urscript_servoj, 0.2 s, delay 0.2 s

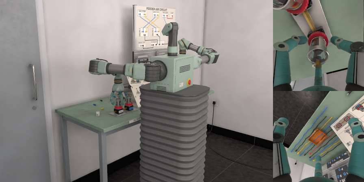R joints 80 106 -58 109 -134 141 130, 237 -579 271, 0 0 -100, 100 3 0, 142, tips 0 -82 147, 71 41 147, -71 41 147. L joints 93 18 -104 104 -118 91 -124, 449 34 91, 0 0 -100, -100 5 0, 64, tips 0 41 146, 34 -20 146, -34 -20 146. Torso joints 379. Base. Camera -776 1480 632, 57 -79 -23, -81 -59 0
servoj([1.3890, 1.8421, -1.0189, 1.9065, -2.3430, 2.4537, 2.2661]) # right
rq_move(0) # right
set_thumb([0.000, -0.082, 0.147]) # right
set_index([0.071, 0.041, 0.147]) # right
set_middle([-0.071, 0.041, 0.147]) # right
servoj([1.6238, 0.3155, -1.8217, 1.8184, -2.0532, 1.5915, -2.1669]) # left
rq_move(140) # left
set_thumb([0.000, 0.041, 0.146]) # left
set_index([0.034, -0.020, 0.146]) # left
set_middle([-0.034, -0.020, 0.146]) # left
set_torso([0.379])
set_base([0.000, 0.000, 0.0000])

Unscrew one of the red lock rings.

servoj([1.3885, 1.8443, -1.0173, 1.9076, -2.3427, 2.4549, 2.2647]) # right
servoj([1.5750, 0.3098, -1.8483, 1.8029, -2.0923, 1.5512, -2.1469]) # left
rq_move(167) # left
set_thumb([0.000, 0.031, 0.145]) # left
set_index([0.023, -0.014, 0.144]) # left
set_middle([-0.023, -0.014, 0.144]) # left
set_base([0.000, 0.000, 0.0001])
